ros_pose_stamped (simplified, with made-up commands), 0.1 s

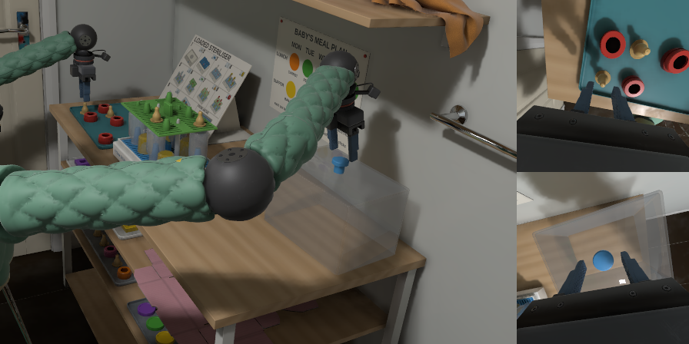R 930 -104 243, 25 6 -97, 24 -97 0, 64. L 391 811 68, 0 1 -100, 22 -98 -1, 33. Camera 256 -1306 798, 33 85 -42, 94 -31 10
right_pose: {position: {x: 0.9300, y: -0.1038, z: 0.2433}, orientation: {x: -0.984, y: -0.120, z: -0.130, w: 0.014}}
right_gripper: {position: 0.0635}
left_pose: {position: {x: 0.3906, y: 0.8112, z: 0.0675}, orientation: {x: -0.994, y: -0.111, z: 0.000, w: 0.003}}
left_gripper: {position: 0.0331}

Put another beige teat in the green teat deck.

right_pose: {position: {x: 0.9299, y: -0.1037, z: 0.2435}, orientation: {x: -0.984, y: -0.120, z: -0.130, w: 0.014}}
left_pose: {position: {x: 0.3913, y: 0.8118, z: 0.0559}, orientation: {x: -0.994, y: -0.111, z: 0.000, w: 0.003}}
